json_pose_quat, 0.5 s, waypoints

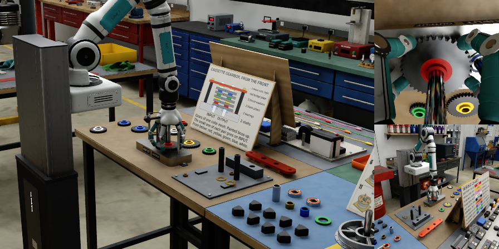R 396 -65 49, 0 0 -100, 84 54 -1, 91, tips 0 -55 146, 52 -17 146, 31 43 146, -30 43 146, -51 -16 146. Base. Camera -803 -1834 817, 56 77 -31, 81 -59 2
{"arm": {"position": [0.396, -0.065, 0.049], "rotation": [0.000, -0.479, -0.878, 0.003], "gripper": 0.091, "thumb": [0.000, -0.055, 0.146], "index": [0.052, -0.017, 0.146], "middle": [0.031, 0.043, 0.146], "ring": [-0.030, 0.043, 0.146], "little": [-0.051, -0.016, 0.146]}, "base": [0.000, 0.000, 0.000]}

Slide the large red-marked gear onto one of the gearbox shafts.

{"arm": {"gripper": 0.092, "thumb": [0.000, -0.056, 0.146], "index": [0.054, -0.017, 0.146], "middle": [0.032, 0.043, 0.146], "ring": [-0.031, 0.044, 0.146], "little": [-0.053, -0.016, 0.146]}}
